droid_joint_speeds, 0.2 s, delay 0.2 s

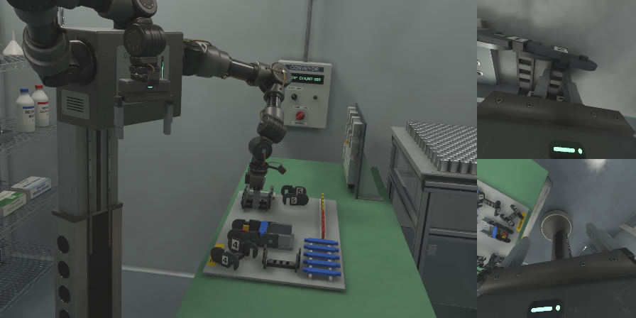R joints 131 41 -110 135 -74 27 -158, 390 -260 409, 1 0 -100, -33 -94 0, 110. L joints 68 67 -120 118 -46 -29 -21, 292 419 27, 0 -1 -100, 46 -89 1, 27. Torso joints 930. Base. Camera 1268 -1162 687, -54 80 -26, 82 57 6

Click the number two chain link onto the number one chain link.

[0.00, -0.01, 0.00, 0.00, 0.00, 0.00, 0.00, 0.00, 0.00, 0.00, 0.00, -0.01, 0.00, 0.01, -0.01, 0.64, 0.000, 0.000, 0.000, 0.00]
